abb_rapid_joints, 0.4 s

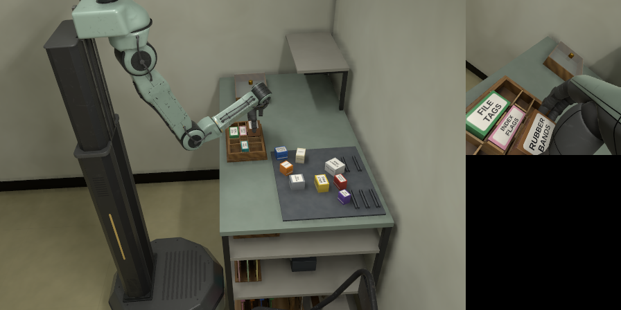R joints -25 16 96 34 -94 -57, 488 323 90, -3 0 -100, -1 100 0, 69, tips 20 11 149, 31 99 150, 8 99 150, -14 51 67. Torso joints 716. Base. Camera 359 -1313 1178, 1 79 -61, 100 -5 -5
MoveAbsJ [-24.8,15.7,95.7,34.1,-94.4,-57.2], vmax, fine, tool0;
g_MoveTo 68.6;
Set_thumb [19.9,11.0,148.9];
Set_index [30.9,98.8,150.0];
Set_middle [8.1,98.6,149.7];
Set_ring [-13.9,51.0,67.4];
Set_torso [716.4];
Set_base [0.0,0.0,0.0];

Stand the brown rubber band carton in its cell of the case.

MoveAbsJ [-24.8,14.8,92.6,33.9,-91.0,-59.5], vmax, fine, tool0;
g_MoveTo 54.0;
Set_thumb [19.6,18.6,148.7];
Set_index [30.7,95.4,149.9];
Set_middle [8.0,94.8,149.0];
